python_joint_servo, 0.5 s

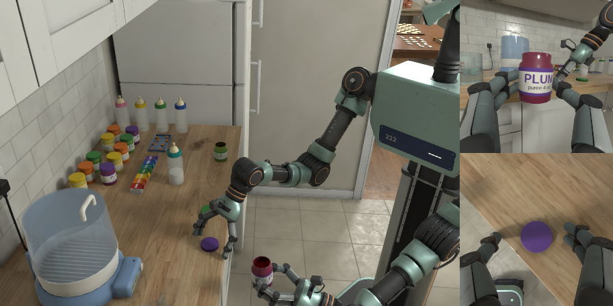R joints 26 6 90 3 -81 84, 671 -283 930, 57 -4 -82, 6 -99 9, 102, tips 0 -66 144, 12 51 147, -12 53 147. L joints 33 -10 37 111 -63 -33, 661 -66 961, 46 -85 26, -88 -48 -2, 47, tips 0 31 145, 12 -33 146, -12 -33 146. Torso joints 735. Camera 1188 428 1753, -55 -66 -51, -77 64 0
right.servo_j([0.453, 0.099, 1.576, 0.057, -1.413, 1.471])
right.gripper.move(0.102)
right.move_thumb(0.000, -0.066, 0.144)
right.move_index(0.012, 0.051, 0.147)
right.move_middle(-0.012, 0.053, 0.147)
left.servo_j([0.576, -0.177, 0.640, 1.935, -1.094, -0.584])
left.gripper.move(0.047)
left.move_thumb(0.000, 0.031, 0.145)
left.move_index(0.012, -0.033, 0.146)
left.move_middle(-0.012, -0.033, 0.146)
torso.move(0.735)

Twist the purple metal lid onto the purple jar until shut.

right.servo_j([0.490, 0.103, 1.632, 0.059, -1.519, 1.418])
right.gripper.move(0.089)
right.move_thumb(0.000, -0.053, 0.146)
right.move_index(0.012, 0.052, 0.147)
right.move_middle(-0.012, 0.053, 0.146)
left.servo_j([0.576, -0.177, 0.641, 1.934, -1.094, -0.584])
left.gripper.move(0.032)
left.move_thumb(0.000, 0.007, 0.137)
left.move_index(0.012, -0.013, 0.141)
left.move_middle(-0.012, -0.014, 0.141)
